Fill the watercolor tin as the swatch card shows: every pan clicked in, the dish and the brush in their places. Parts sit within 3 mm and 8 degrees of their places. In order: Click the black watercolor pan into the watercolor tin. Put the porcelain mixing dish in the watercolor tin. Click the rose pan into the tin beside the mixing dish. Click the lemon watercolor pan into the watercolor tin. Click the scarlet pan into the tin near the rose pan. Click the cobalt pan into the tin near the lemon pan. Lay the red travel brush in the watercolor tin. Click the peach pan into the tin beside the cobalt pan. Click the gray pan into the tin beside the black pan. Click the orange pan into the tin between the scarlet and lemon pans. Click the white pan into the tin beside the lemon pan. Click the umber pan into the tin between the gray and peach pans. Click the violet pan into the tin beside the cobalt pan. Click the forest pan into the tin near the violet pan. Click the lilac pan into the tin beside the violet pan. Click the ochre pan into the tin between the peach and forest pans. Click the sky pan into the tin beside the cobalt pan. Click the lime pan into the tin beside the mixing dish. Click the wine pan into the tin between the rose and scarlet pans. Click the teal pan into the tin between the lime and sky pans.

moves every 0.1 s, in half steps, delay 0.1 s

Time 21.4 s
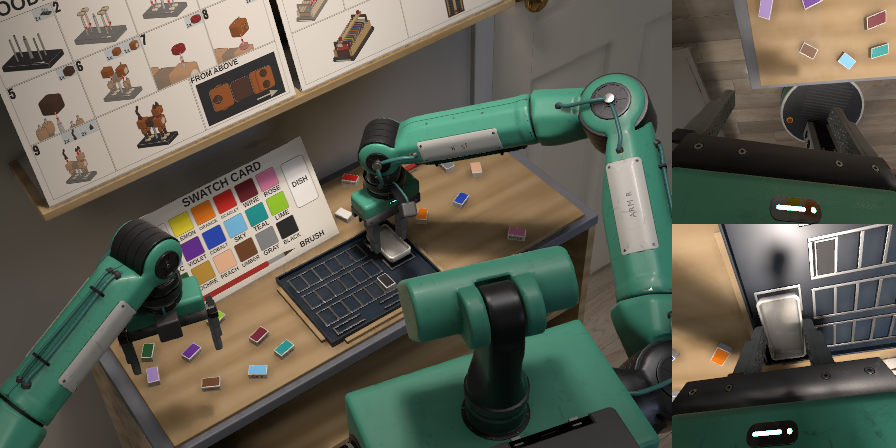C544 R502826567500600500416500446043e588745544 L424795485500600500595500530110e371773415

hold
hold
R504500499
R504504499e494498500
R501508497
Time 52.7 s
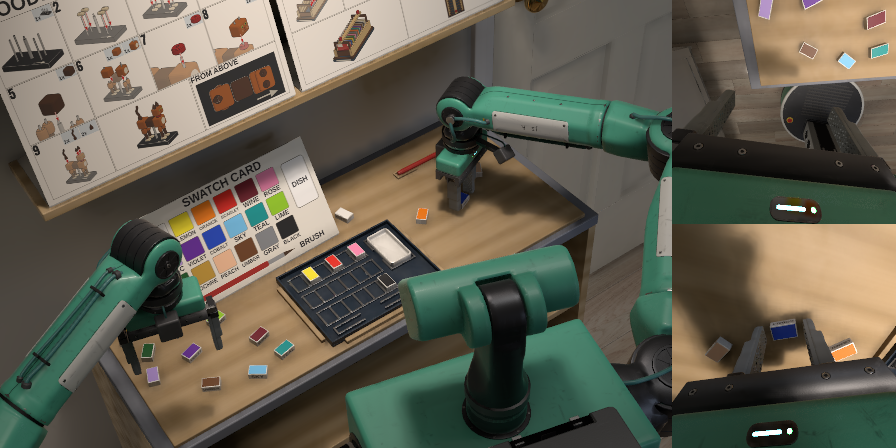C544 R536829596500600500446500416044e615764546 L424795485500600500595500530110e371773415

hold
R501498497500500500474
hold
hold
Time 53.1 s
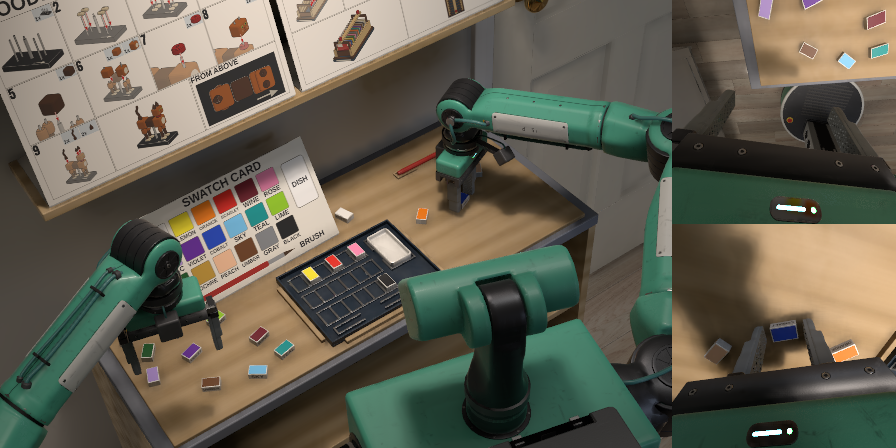C544 R536829596500600500446500416029e615765546 L424795485500600500595500530110e371773415

R502498499
R502496499
R502482499
R499468498500498500500
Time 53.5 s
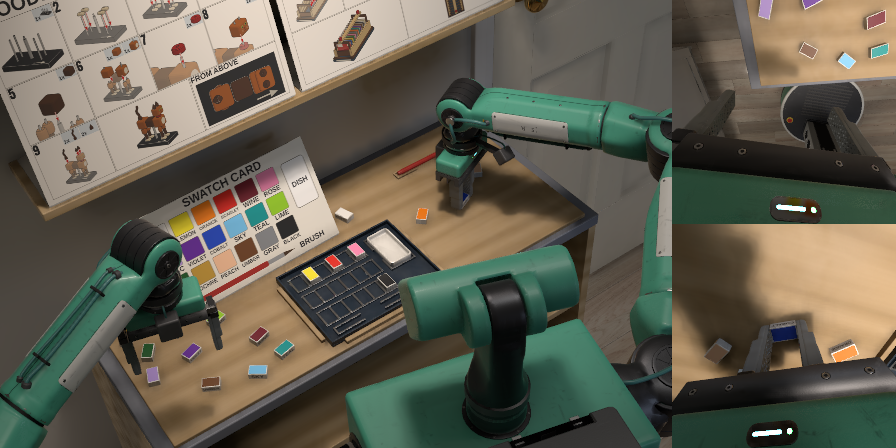C544 R536828596500600500446500416029e615764546 L424795485500600500595500530110e371773415

R489470487500488500500e489484500
R474482475500476500500e482488502
R457490462500470500500e474494505
R441492449500466500500e469498507
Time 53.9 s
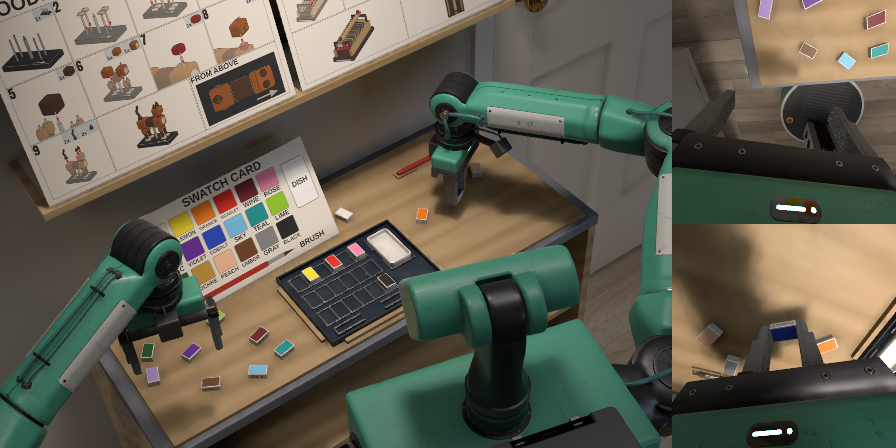C544 R531824591500600500459500409029e612761546 L424795485500600500595500530110e371773415

R434492441501464502500e462494507
R431494438501466502500
R429494438500466500500
R429494438498464501500
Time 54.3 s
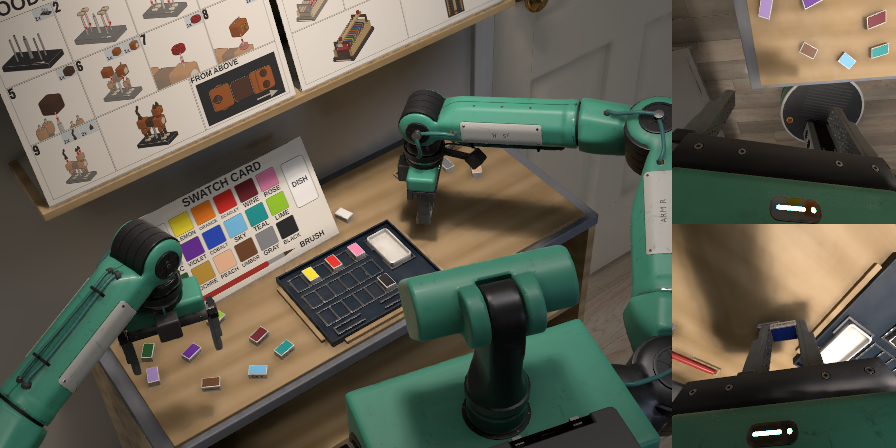C544 R515823578500600501485501401029e603760548 L424795485500600500595500530110e371773415

R431496438498466501500
R431496438501466502500
R431496438501466502500
R431498438500466500500e434496500
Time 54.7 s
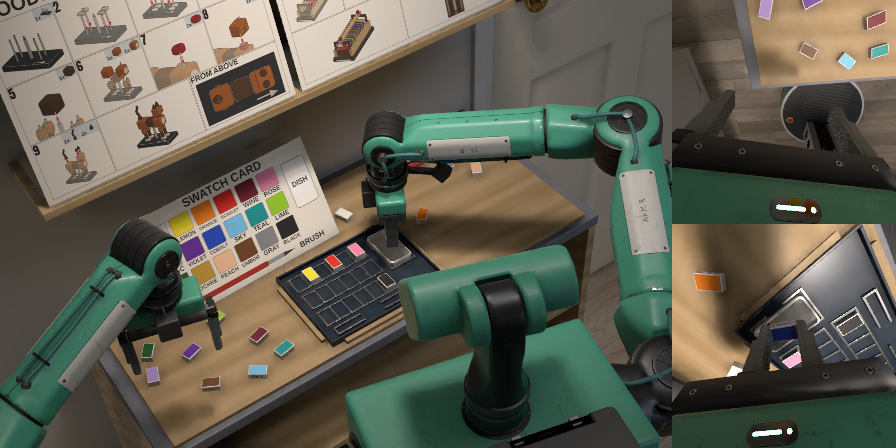C544 R500822564500600500512500401029e591760549 L424795485500600500595500530110e371773415

R429498438500464500500e431496497
R432498440501464502500e433502496
R441500447499466503500e444506497
R453502457498468501500
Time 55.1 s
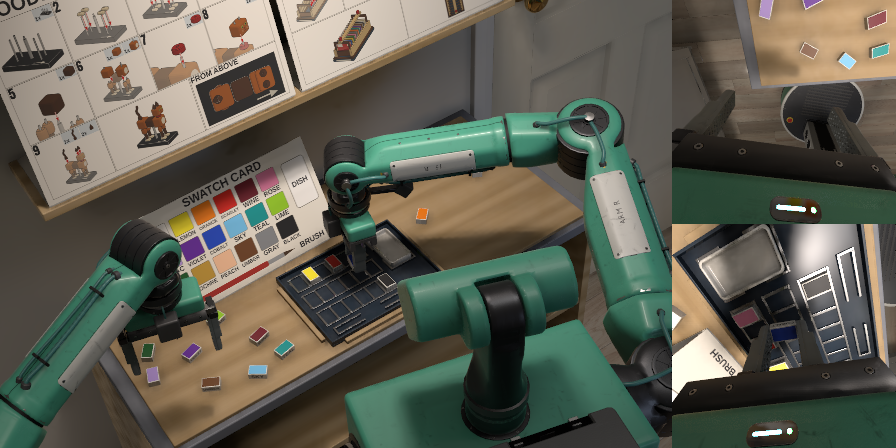C544 R486822552500600500535500406029e580759548 L424795485500600500595500530110e371773415

R468504469500470500500
R480508480501474502500
R492514490
R499520496
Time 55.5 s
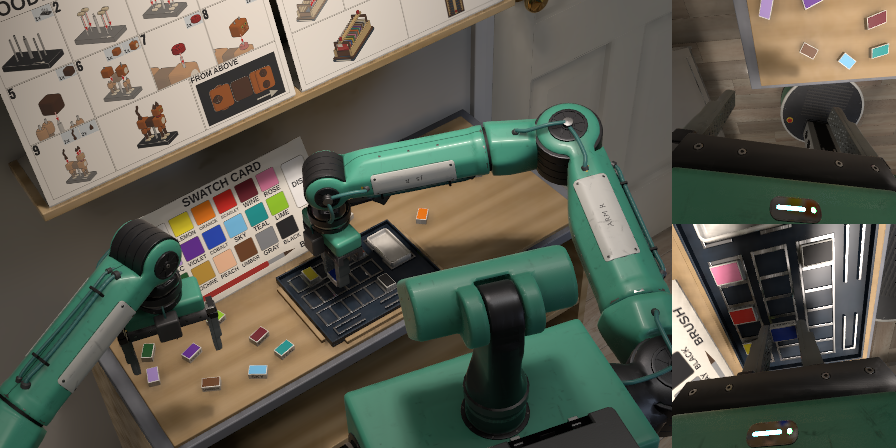C544 R479824547500600500554500416029e572760547 L424795485500600500595500530110e371773415

R501512497500500500500
hold
hold
R504498499
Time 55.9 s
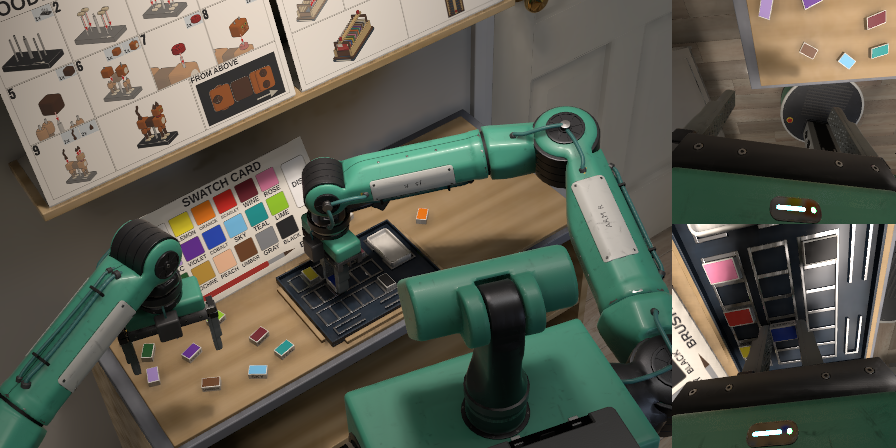C544 R479826546500600500554500416029e571762548 L424795485500600500595500530110e371773415

hold
R503502501
R503504501500498500500
R502506499
R504508499
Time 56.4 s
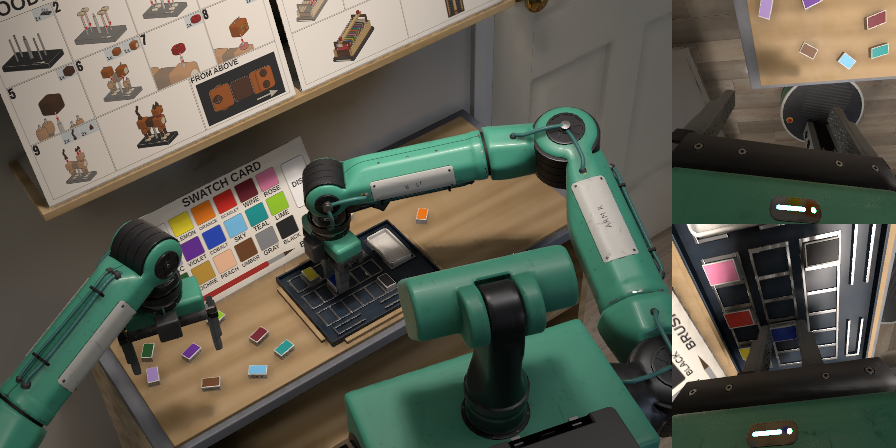C544 R479828547500600500555500416029e571762548 L424795485500600500595500530110e371773415

R504512499
R502516499
R502518499
hold
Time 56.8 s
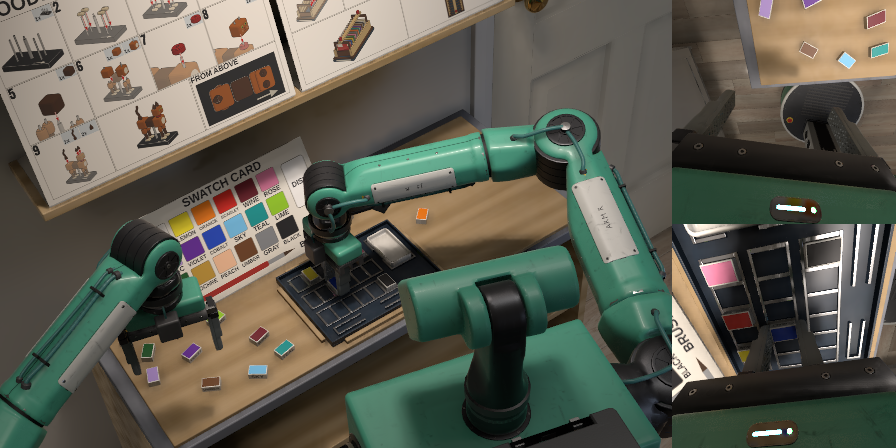C544 R479828547500600500555500416029e571763548 L424795484500600500595500530110e371773415

R502506499
R502498499500500500510
R502496499500500500506
hold
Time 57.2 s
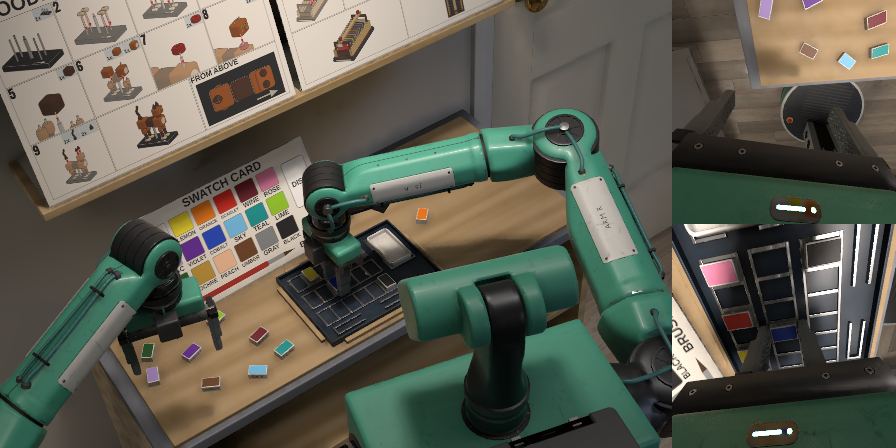C544 R479828547500600500555500416035e571763548 L424795485500600500595500530110e371773415

hold
hold
hold
R502480499
R504464501
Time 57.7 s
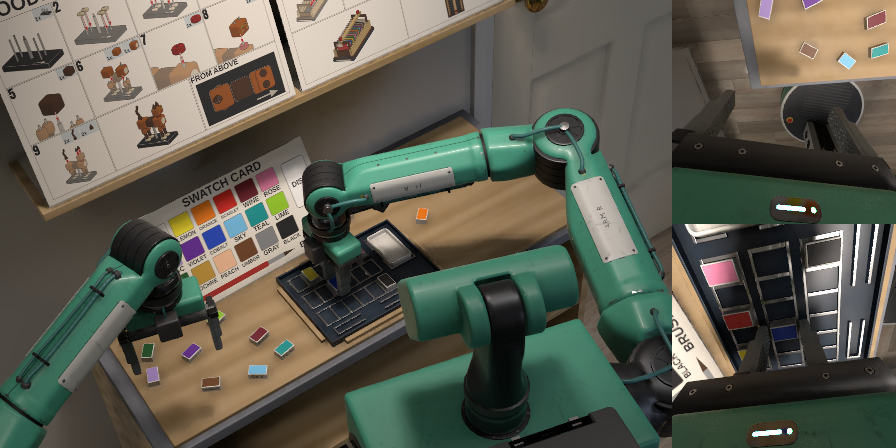C544 R479828547500600500555500416035e571762548 L424795485500600500595500530110e371773415

R511468513
R520484531501500502485
R532494554
R543498572
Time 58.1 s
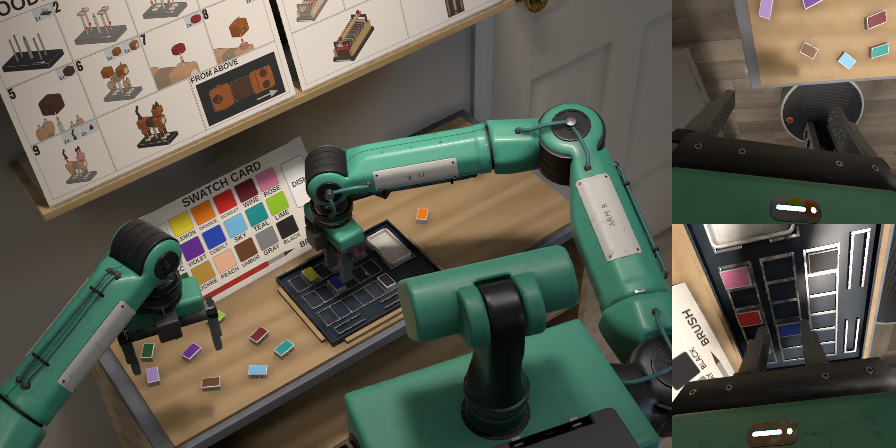C544 R482822552499600500555501416021e576761548 L424795485500600500595500530110e371773415

R548498581
R550498586
R551498588
R550500586
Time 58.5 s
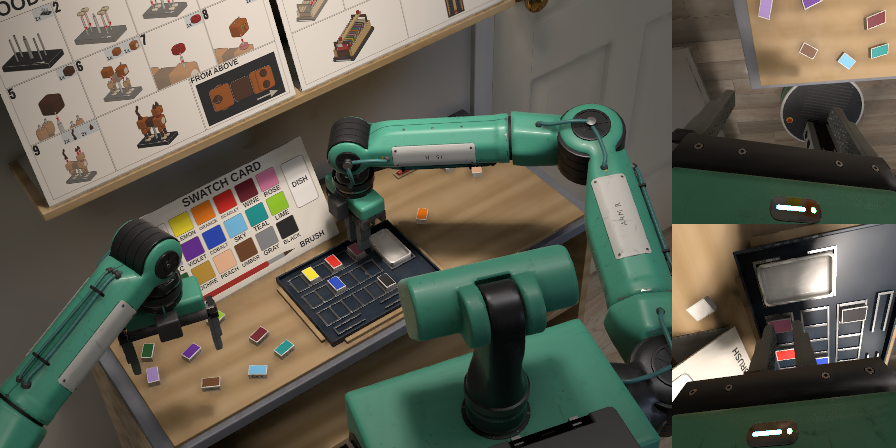C544 R492822570499600500555500416020e584763550 L424795485500600500595500530110e371773415

R553502587
R550502586e510510503
R550500586e503504501
R550500586e499512503
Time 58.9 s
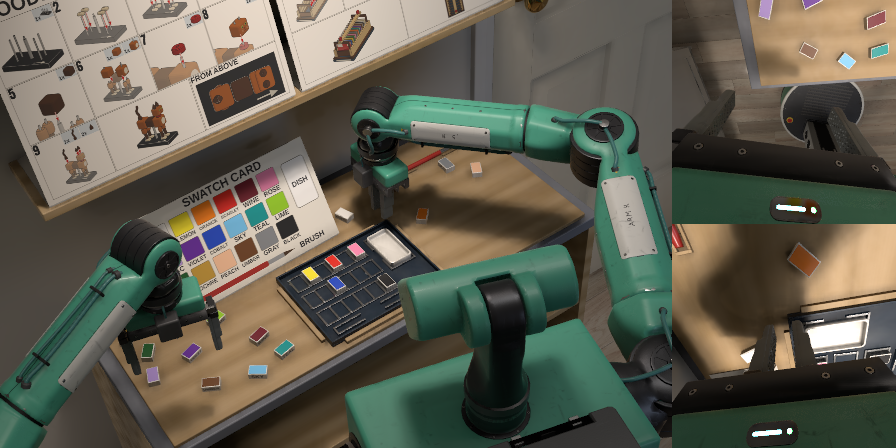C544 R502823590499600500555500416020e587765550 L424795485500600500595500530110e371773415

R550502586e492516503
R552502585
R552504585
R549504584
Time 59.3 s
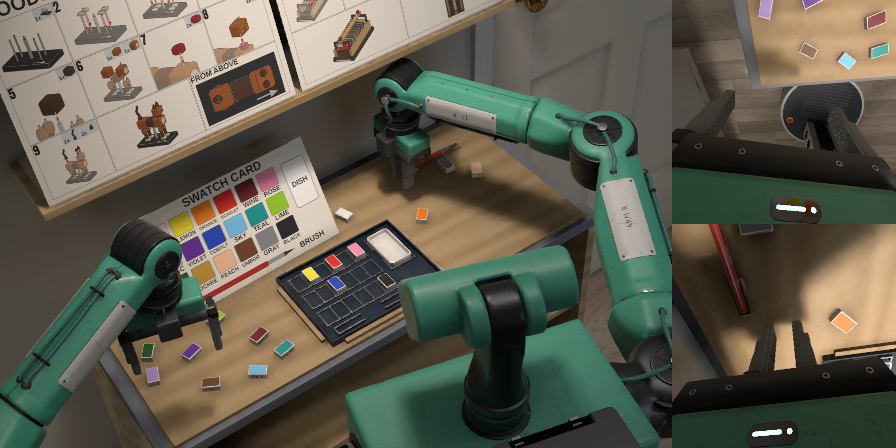C544 R513823609499600500555500416020e585769550 L424795485500600500595500530110e371773415

R543504574
R535504562
R526506542
R515506524
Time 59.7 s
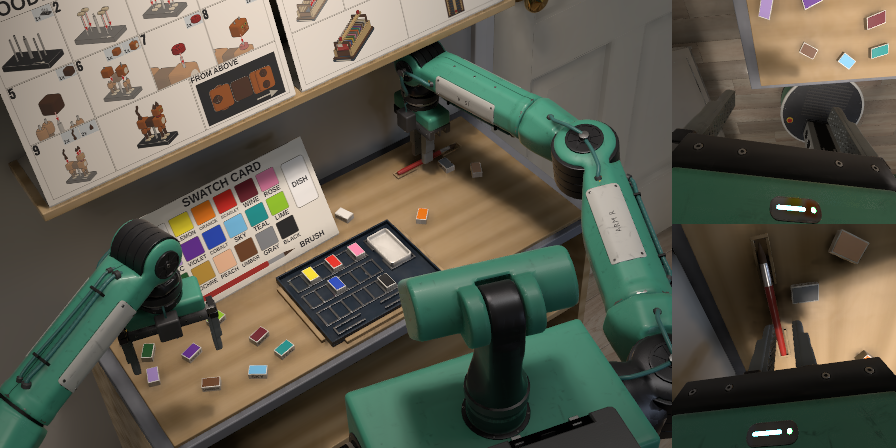C544 R522825625499600499555500416020e578772550 L424795485500600500595500530110e371773415

R508506510
R504506501
R504504499
hold
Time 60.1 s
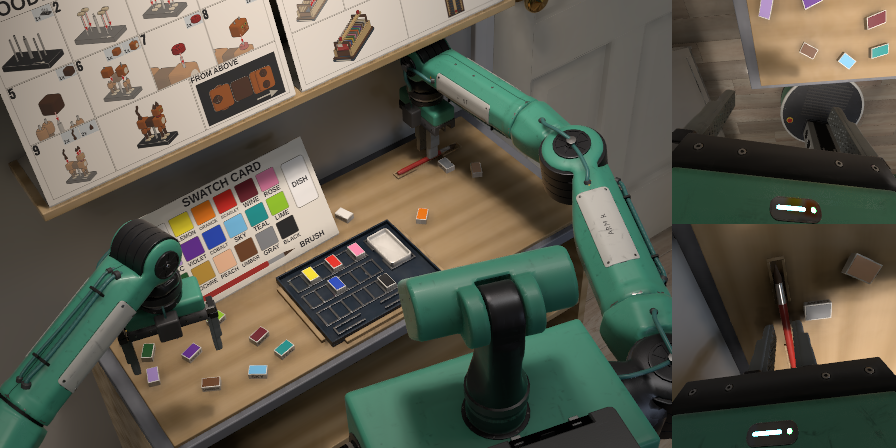C544 R523826627499600500555500416020e576774550 L424795485500600500595500530110e371773415

hold
hold
hold
R501500496
R501504491500502500500
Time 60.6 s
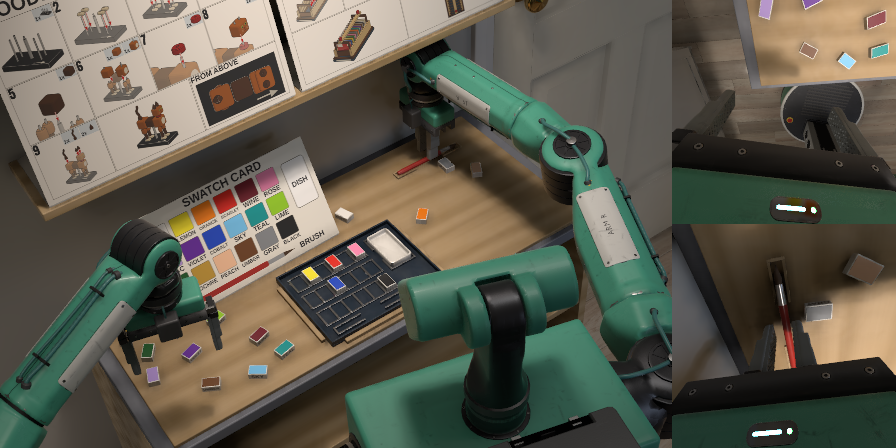C544 R523827627499600500555501416020e576774550 L424795485500600500595500530110e371773415

R502510493
R503516497
R501514497
R501508497
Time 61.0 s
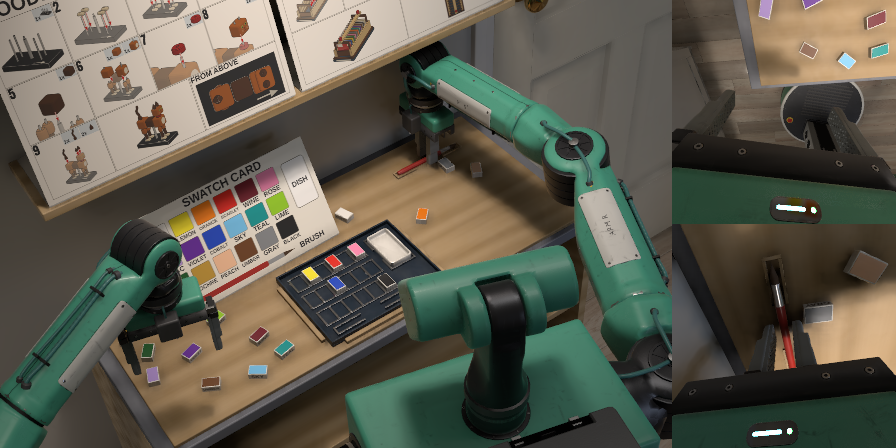C544 R523830627499600500554500416020e577775551 L424795485500600500595500530110e371773415

hold
hold
R504498499500500500487
hold
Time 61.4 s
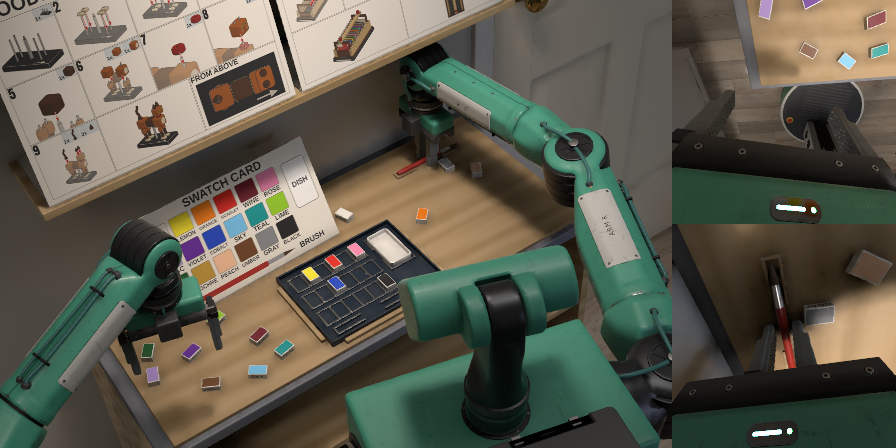C544 R523830627500600500554500416010e577775551 L424795485500600500595500530110e371773415

hold
hold
R501496497
R501482497500500500497
R502468495
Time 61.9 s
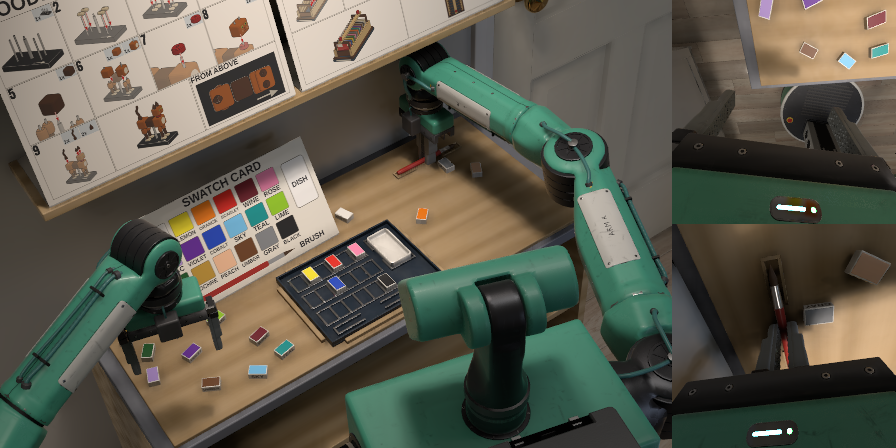C544 R523829627500600500554500416009e577775551 L424795485500600500595500530110e371773415

R497472480
R490482461
R483490434
R477492413
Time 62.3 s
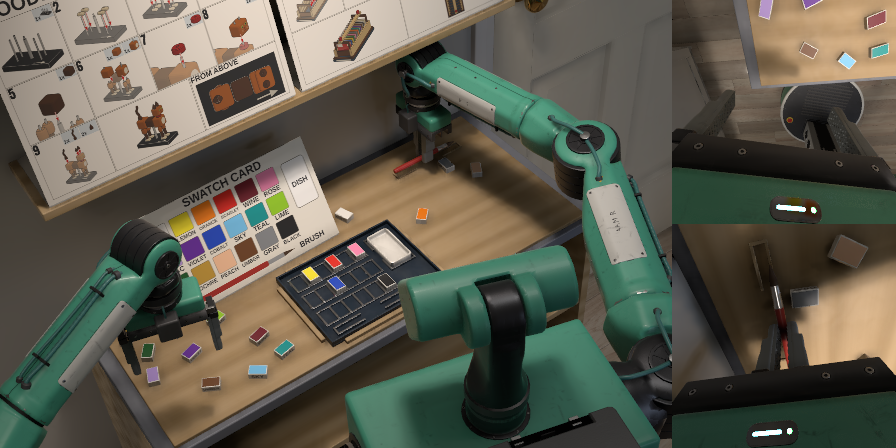C544 R520825619500600500554500416009e584770551 L424795485500600500595500530110e371773415

R472492399
R469492396
R468494394
R470496394e518480496
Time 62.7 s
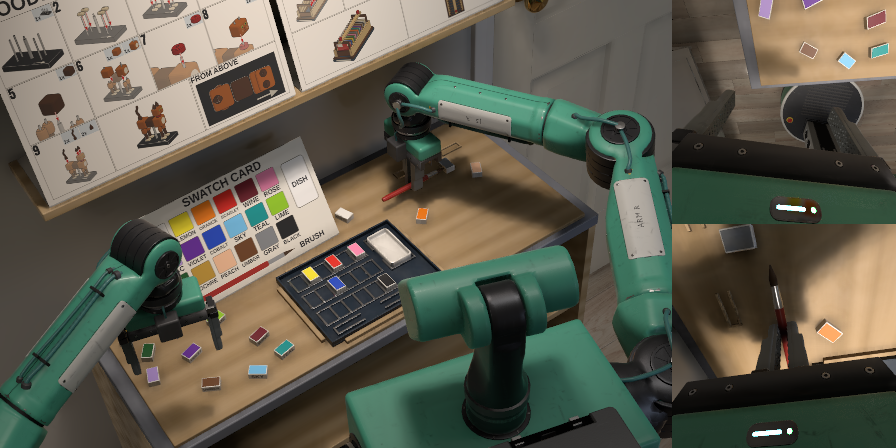C544 R513824596500600501554501416009e595767550 L424795485500600500595500530110e371773415

R470496392
R468494393
R468496393
R468496394
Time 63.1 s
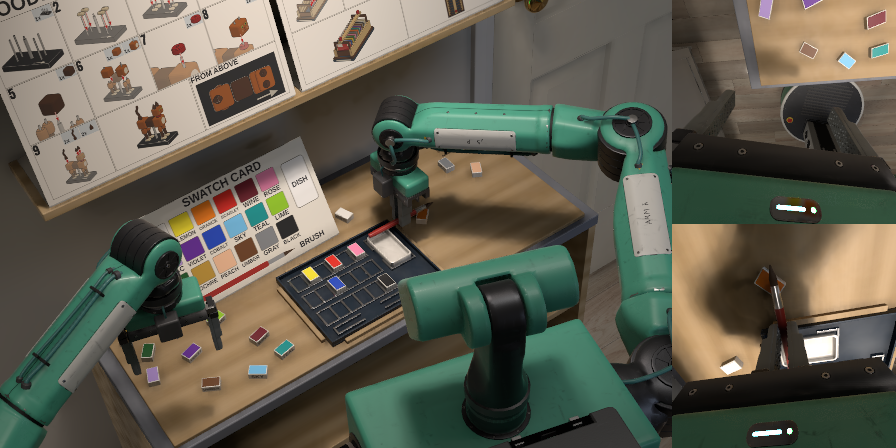C544 R506823573500600501554500416009e596763549 L424795485500600500595500530110e371773415

R468498394
R468498393
R468498393
R469498396e465486498
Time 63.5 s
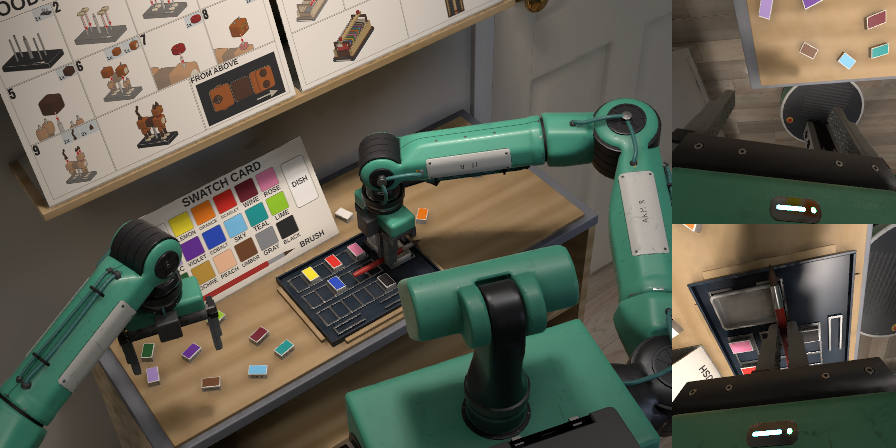C544 R499823550500600501554500416009e592760549 L424795485500600500595500530110e371773415

R474500410e467486497
R479502425e467490497
R486504448
R492506467
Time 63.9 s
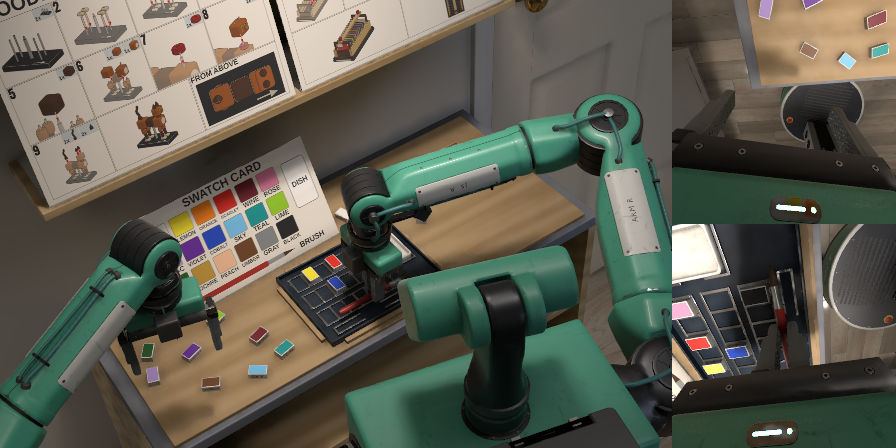C544 R494824533500600501554500416009e585757548 L424795485500600500595500530110e371773415

R498512482
R500516494
R502510499
hold
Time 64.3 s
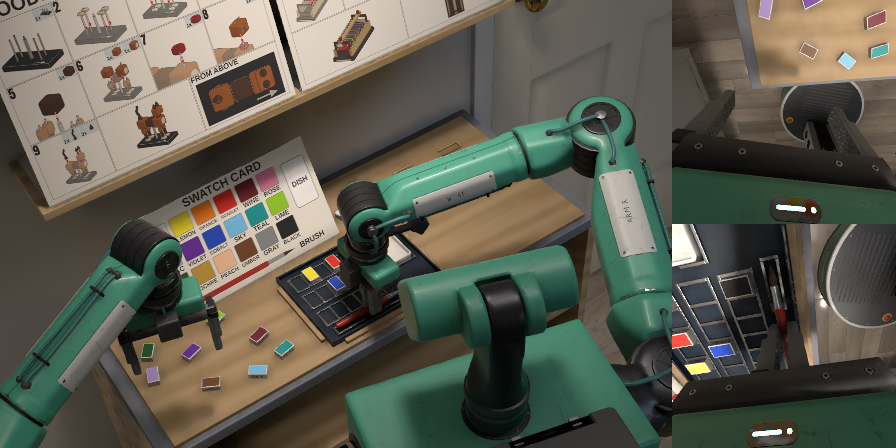C544 R494827531500600500554500416009e584759548 L424795485500600500595500530110e371773415

hold
R503500501
R503504501
R503508501
R502510499
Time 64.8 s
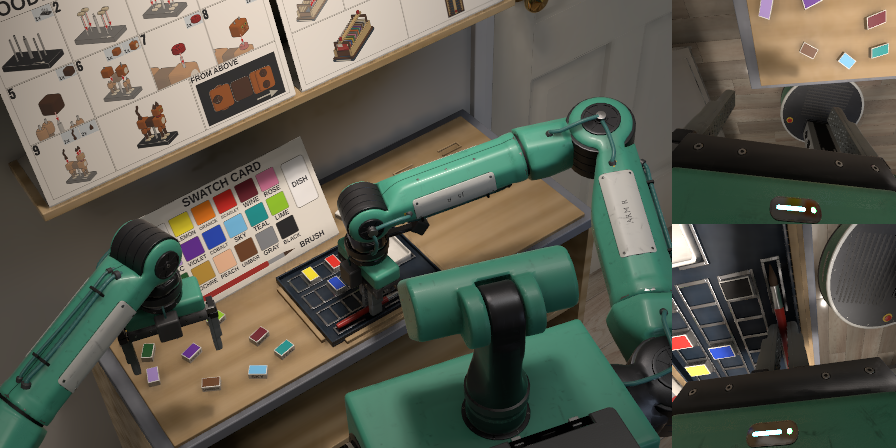C544 R494827532500600500554500416009e584759548 L424795485500600500595500530110e371773415

R502510499
hold
R504502499
hold
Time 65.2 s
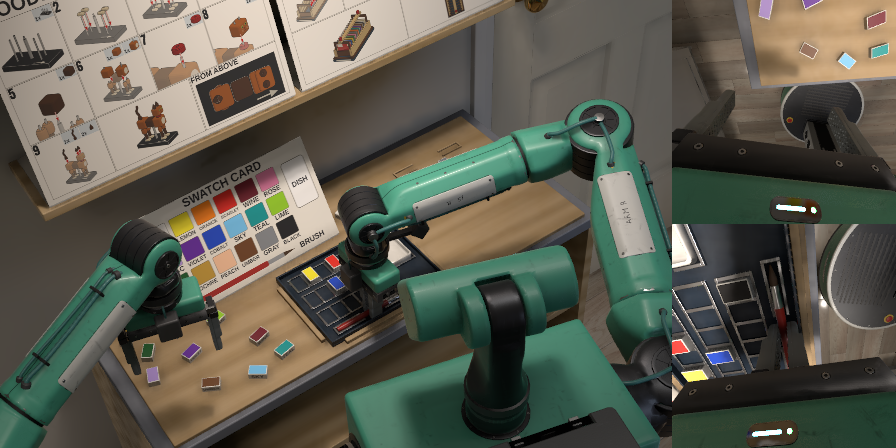C544 R494829532500600500554500416009e584760549 L424795485500600500595500530110e371773415

hold
R502500499500498500503
hold
R501500497500500500500
R501498497
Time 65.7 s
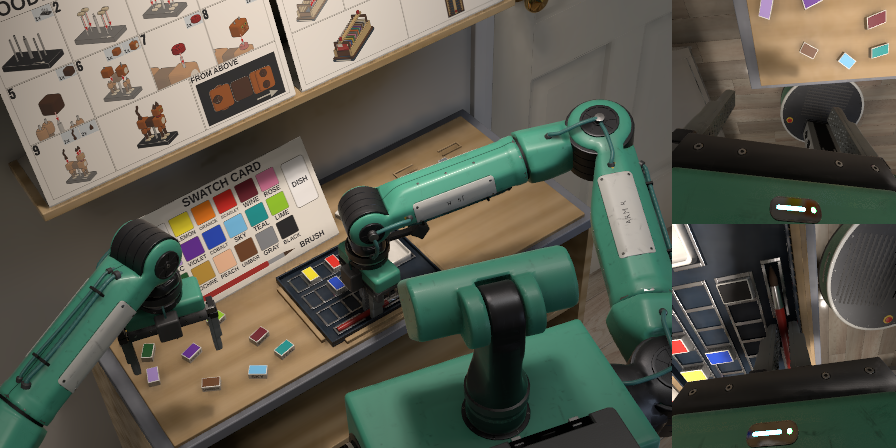C544 R494830532500600500554500416012e584761549 L424795485500600500595500530110e371773415

hold
R502496499
R502482499
R502462499
R509460507500502500500
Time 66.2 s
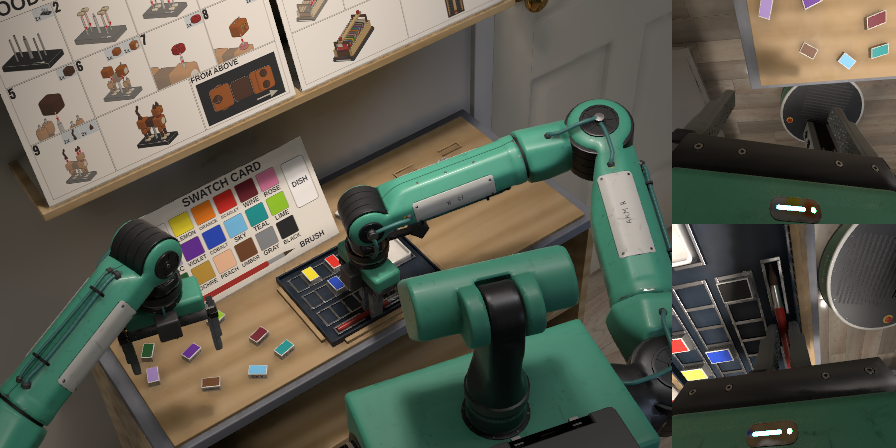C544 R494827532500600500554500416012e584759548 L424795485500600500595500530110e371773415

R517476524500506500500
R531490544500512500532
R543496565500514500500
R552498581500514500500
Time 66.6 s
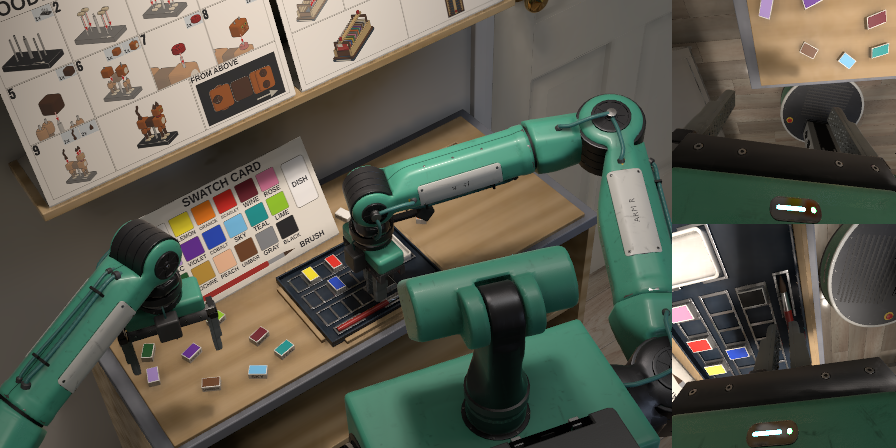C544 R497823537500600500550500413012e589758548 L424795485500600500595500530110e371773415

R557500588500514500500e552506498
R560498589500514500500
R560498591502516499500
R560500591502516499500
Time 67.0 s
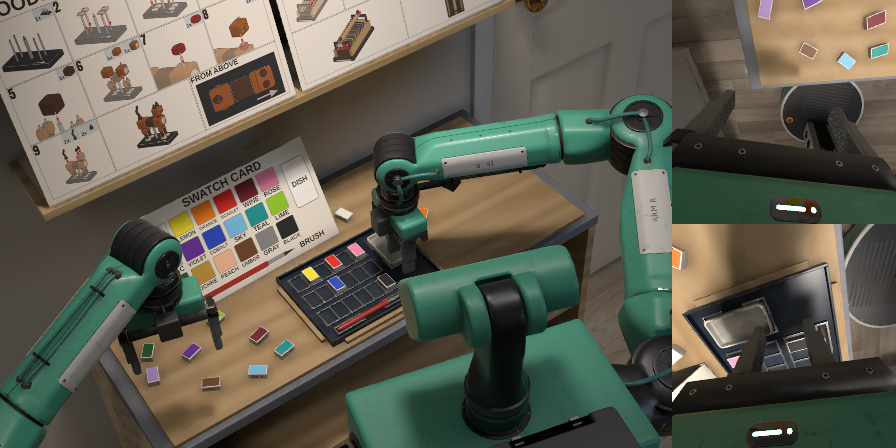C544 R510822559500600500539500408044e603760548 L424795485500600500595500530110e371773415

R558500590502514499500
R558500590502514499500
R558500592500514500500
R560502591500514500500
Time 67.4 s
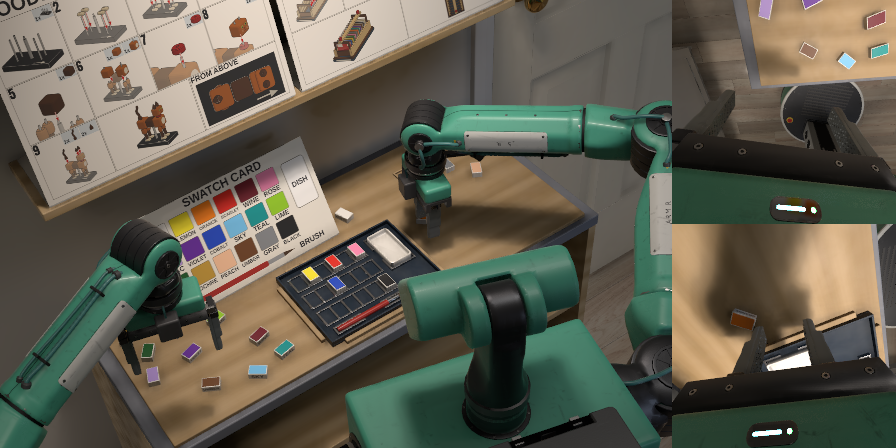C544 R521823576500600500530500405044e609762547 L424795485500600500595500530110e371773415

R560504591502514499500e510506499
R558502590502514499500
R558500590502514499500
R553504583502516499500
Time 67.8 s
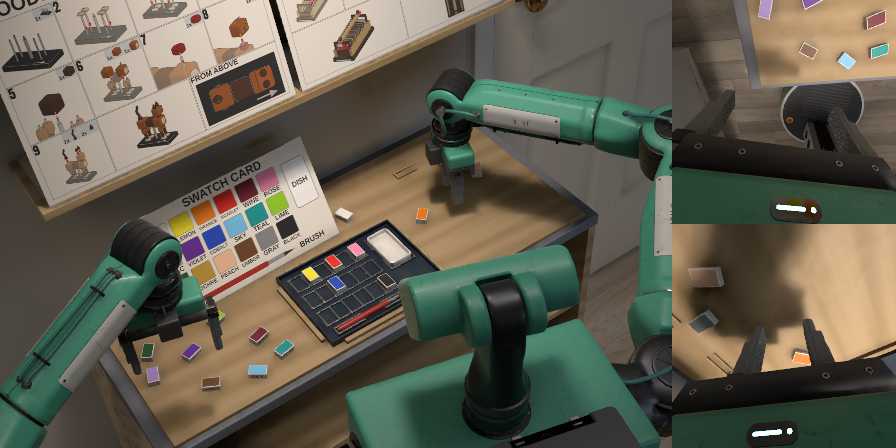C544 R535823600500600499518499402044e612765547 L424795485500600500595500530110e371773415

R547504572503516501500
R536504553503514501500
R524504536502510499500
R513504519502508499500
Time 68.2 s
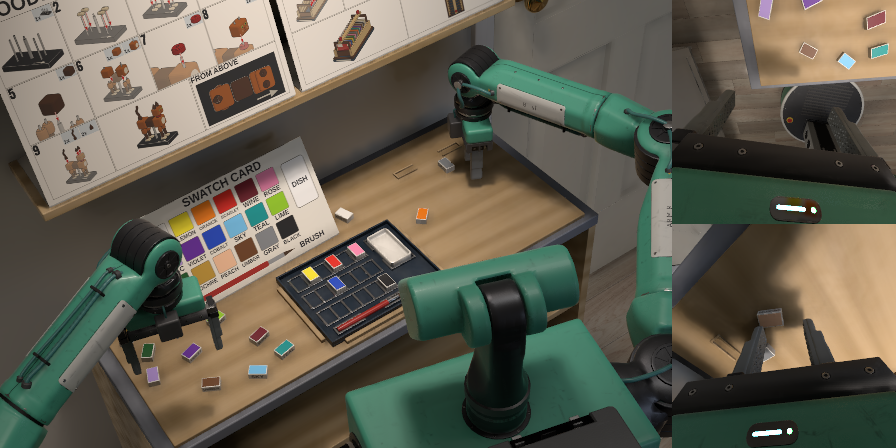C544 R544825614500600500507500400044e610768548 L424795485500600500595500530110e371773415

R504506505
R502504499
R499502498
hold
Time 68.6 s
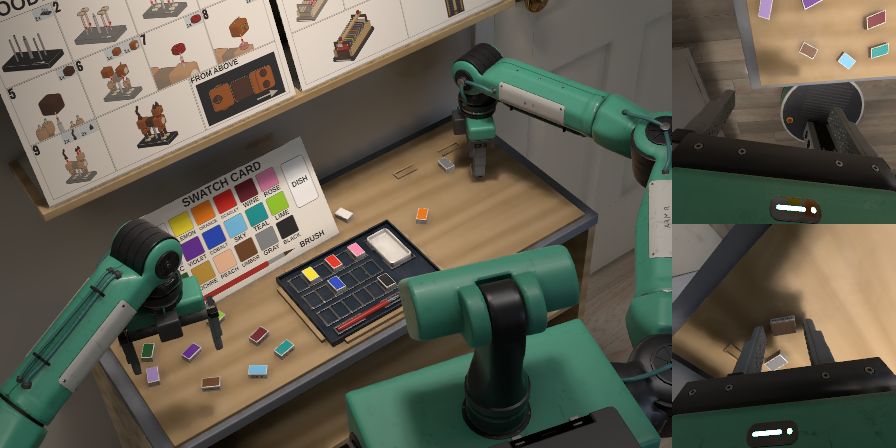C544 R545826616500600500504500400044e610768548 L424795485500600500595500530110e371773415

hold
hold
hold
R502506499
R502514499
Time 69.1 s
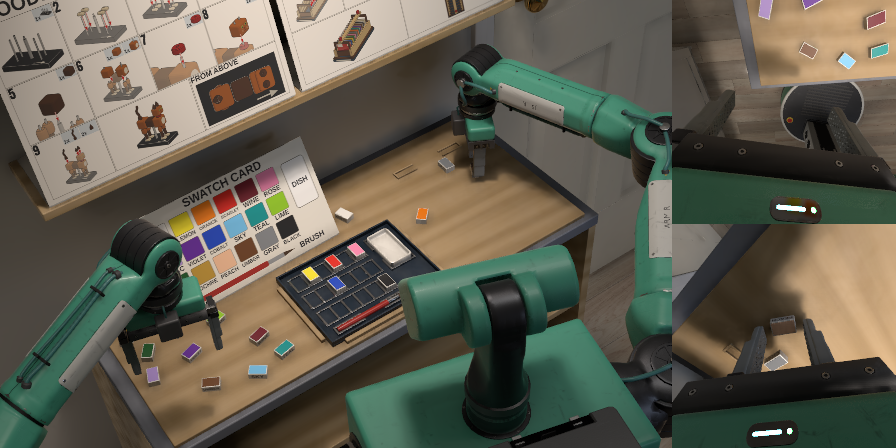C544 R545827616500600501504501400044e610768548 L424795485500600500595500530110e371773415

R502514499
R502508499
hold
hold
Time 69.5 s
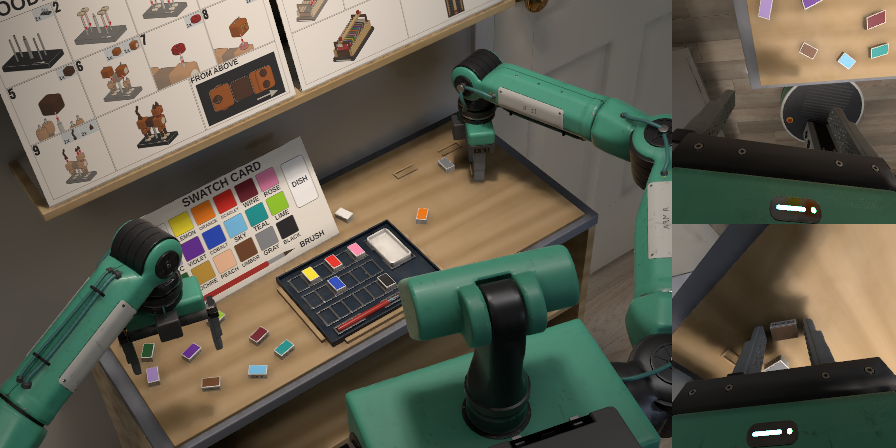C544 R545829616500600500504500400044e610770549 L424795485500600500595500530110e371773415

R501498497500500500474
hold
hold
hold
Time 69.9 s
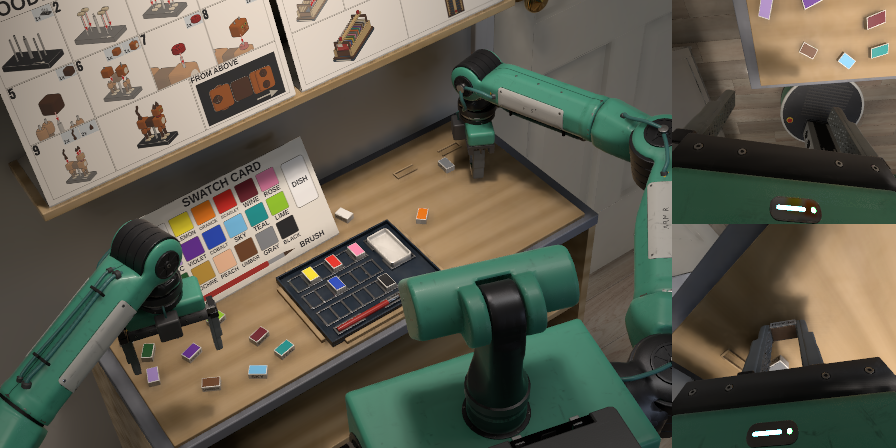C544 R545829616500600500504500400029e610770549 L424795485500600500595500530110e371773415

R502496499
R502482499
R499468496
R489472483500494500500
R477482466500490500500
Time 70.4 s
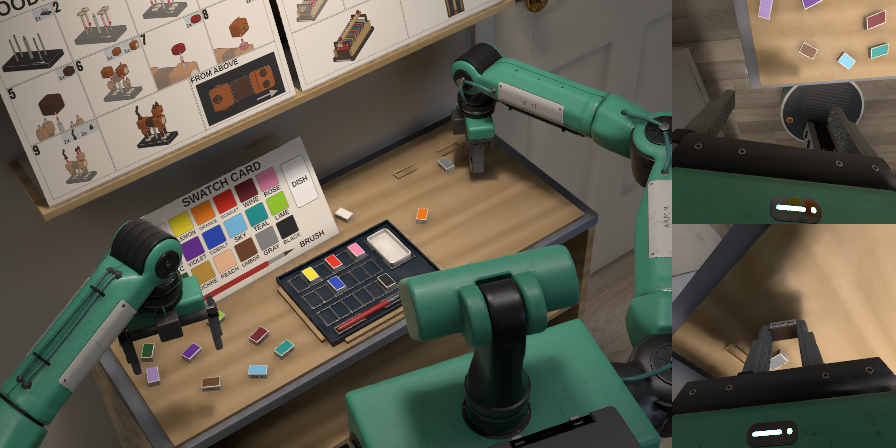C544 R544825615500600500506500400029e610768548 L424795485500600500595500530110e371773415

R461488446500488500500
R447490430498486501500
R439494418498486501500e491486499
R435494413498486501500
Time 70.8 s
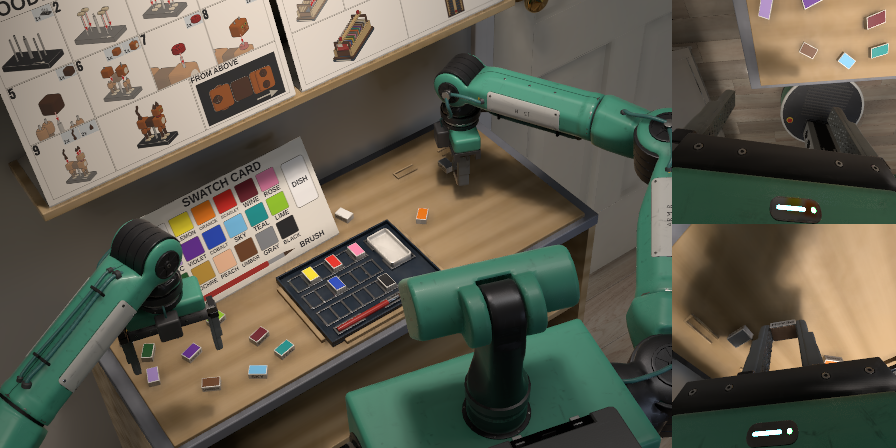C544 R533823600500600500516500401029e610765548 L424795485500600500595500530110e371773415

R435494413500486500500
R435494413500486500500
R437496412498484501500
R437496412498484501500
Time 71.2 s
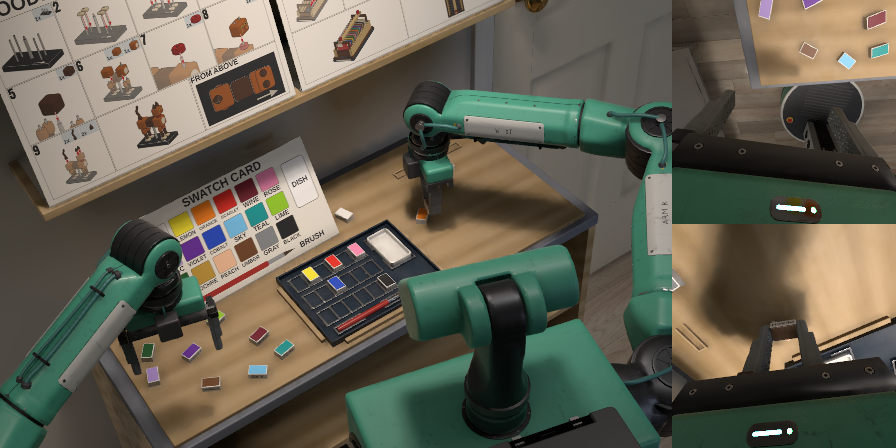C544 R518822581501600500527500404029e605762548 L424795485500600500595500530110e371773415

R435496413499486503500e461490503
R435496413499486503500e452486502
R437498412500486500500
R437498412500486500500
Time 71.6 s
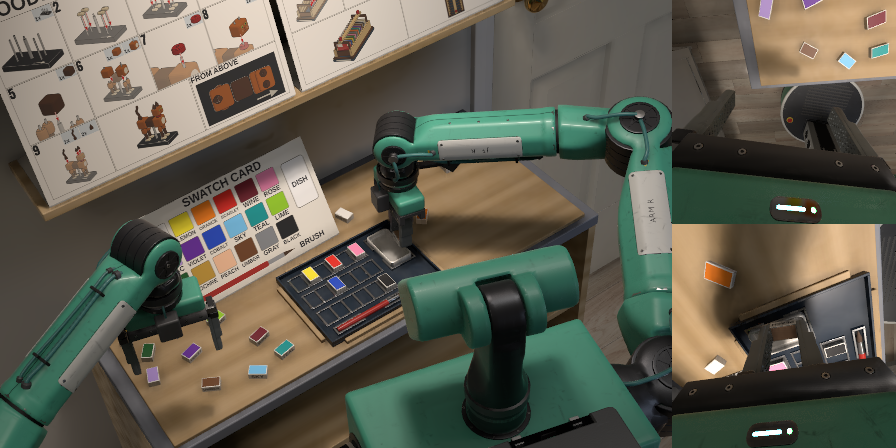C544 R504822562500600500538500407029e595759548 L424795485500600500595500530110e371773415

R435498413498486501500
R437500414498486501500
R445502424501486502500
R456502437501486502500
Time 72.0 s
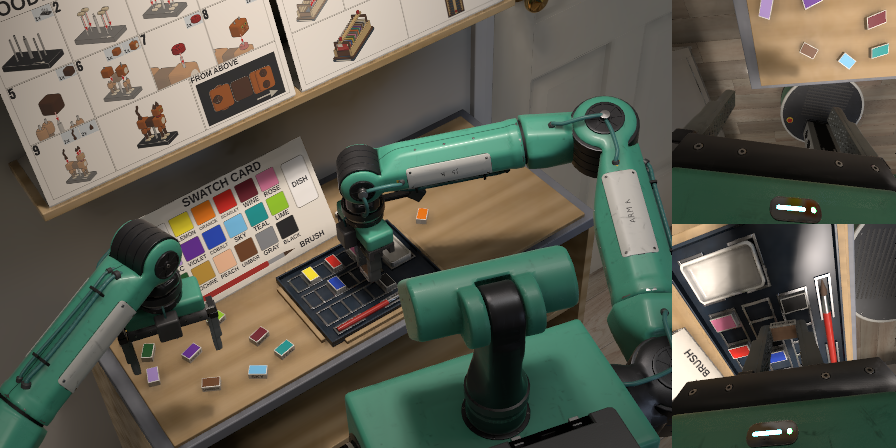C544 R492822546500600500546500411029e585759548 L424795485500600500595500530110e371773415

R470504458498488501500
R482508473498490501500
R493516486
R501520496
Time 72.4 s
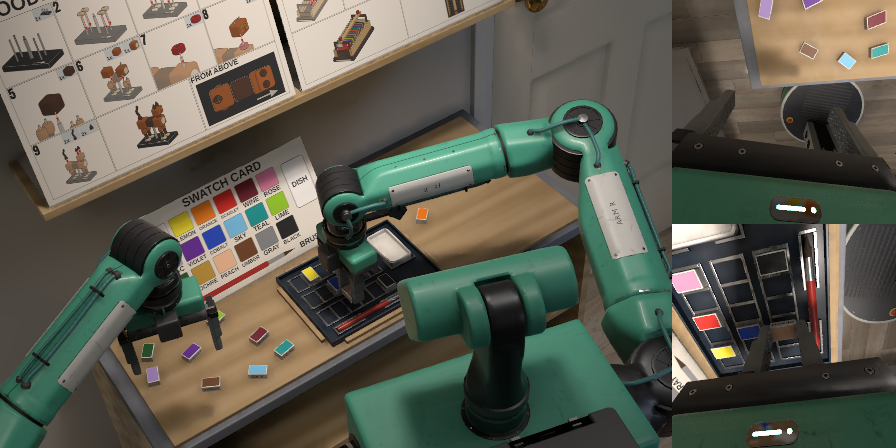C544 R485824537500600500554500416029e577759548 L424795485500600500595500530110e371773415

R504512499500498500500
hold
R502498499
hold
hold
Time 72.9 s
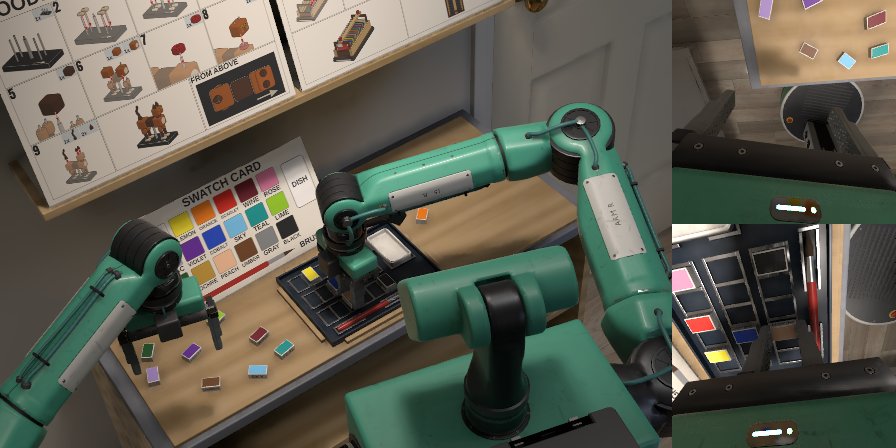C544 R485827537500600500554500416029e577761548 L424795485500600500595500530110e371773415

R502500499
R502502499
R504506499
R504508499
R502514499
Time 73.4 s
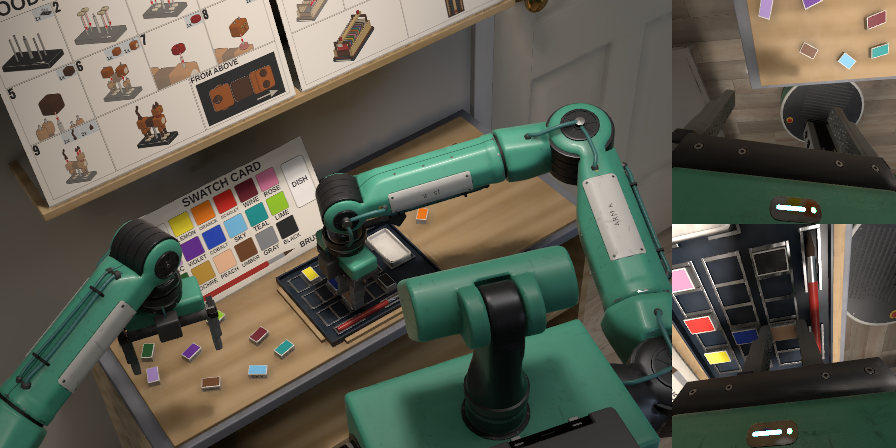C544 R485828537500600500554500416029e577762548 L424795485500600500595500530110e371773415

R501518497
R501520497
R502518499
R502508499e500500500
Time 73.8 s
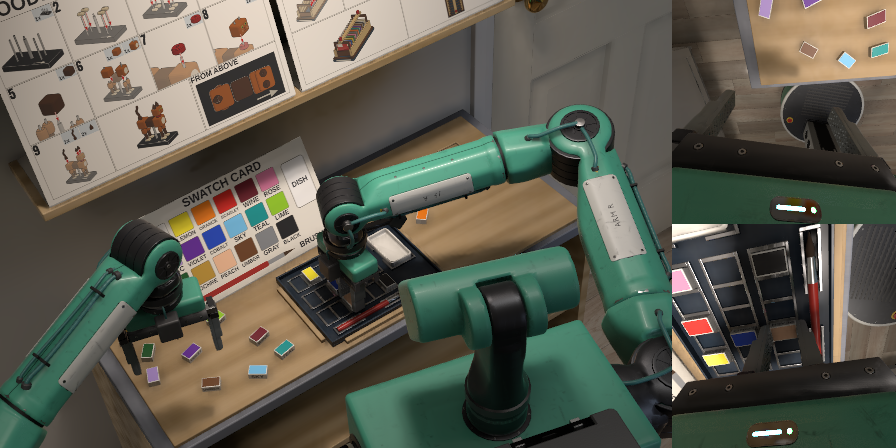C544 R485828537500600500554500416029e576762548 L424795484500600500595500530110e371773415

R502500499498500501510
R502498499498500501506
hold
hold
